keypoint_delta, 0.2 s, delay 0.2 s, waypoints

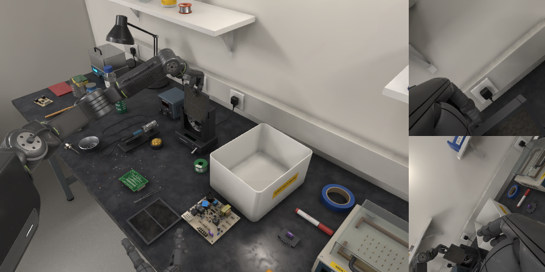R -97 474 289, -34 -13 93, 88 31 36, 81, tips 13 -10 103, 18 89 104, 3 90 105, -11 90 102, -24 88 86. L -26 589 1020, 16 99 5, -71 15 -69, 6, tips 12 -14 104, 18 -33 102, 4 -32 102, -9 -36 47, -18 -35 43. Camera 858, -1 63 78, 100 1 0

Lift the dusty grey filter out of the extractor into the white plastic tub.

R500500499499500501499500501 L503461475515498497512498483t504480496i497506497m499507495r500501501l500500500
